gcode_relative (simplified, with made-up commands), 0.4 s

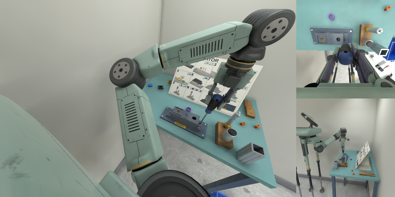R 612 -29 204, 0 0 -100, 4 -100 0, 31. Base. Camera 225 45 486, 62 40 -68, 54 -84 0

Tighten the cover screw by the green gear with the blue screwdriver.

G91 G1 X-1.3 Y1.1 Z0.0 A0.1 B0.1 C-46.0 S0.0
